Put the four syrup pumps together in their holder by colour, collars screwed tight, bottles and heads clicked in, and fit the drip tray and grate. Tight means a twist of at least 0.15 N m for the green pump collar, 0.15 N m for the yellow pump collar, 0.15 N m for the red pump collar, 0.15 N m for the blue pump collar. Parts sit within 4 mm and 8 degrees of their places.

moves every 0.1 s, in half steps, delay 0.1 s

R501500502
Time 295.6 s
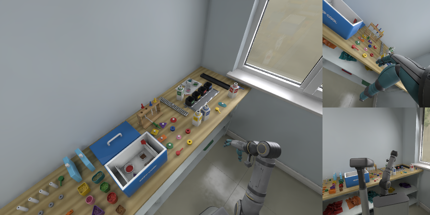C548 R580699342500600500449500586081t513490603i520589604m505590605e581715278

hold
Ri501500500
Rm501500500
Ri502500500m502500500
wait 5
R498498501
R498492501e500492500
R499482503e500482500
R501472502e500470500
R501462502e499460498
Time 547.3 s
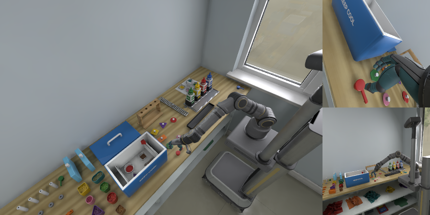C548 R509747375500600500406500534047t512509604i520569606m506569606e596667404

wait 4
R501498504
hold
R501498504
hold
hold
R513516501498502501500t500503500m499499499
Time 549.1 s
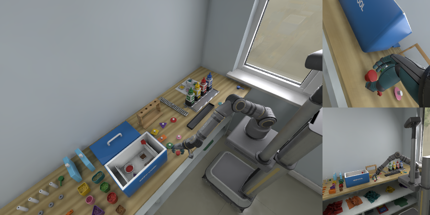C548 R513760374500600500406500535041t513513604i520566606m505566605e595670403

hold
Rt500503500i500497500m500497500
Rt500505500i500495500m500495500
Ri500495500
Rt500504500i500494500m500495500
Rt500504500i500494500m500495500
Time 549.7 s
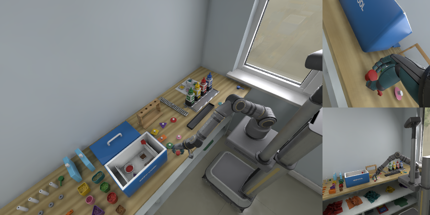C548 R513760374500600500406500535033t513516604i520562606m505562605e595670403

Ri500494500m500495500
Rt500499500i500499500m500495500
R501500502t500503499i500498499m500499499
Rt501510498i500496499m500498499
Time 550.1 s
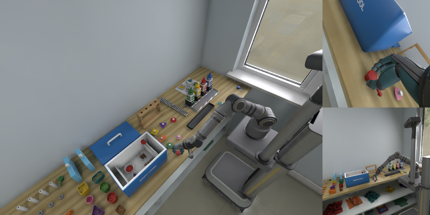C548 R513760374500600500406500535028t513517605i520558606m505557606e595670403

Rt501516497i499493498m500497498
R501494504t501514497m500495498
R504472511500506500500t501514497i499492498m500494498
R510446524500512500500t501513497
R524436555500520500500
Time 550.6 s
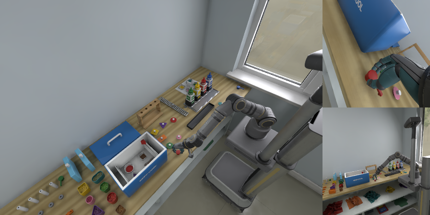C548 R513757375500600500407500536025t513519604i520557605m505558605e595669403

R539438586500528500500
R548448608500534500500
R551454617500534500500
R552460619499534498500
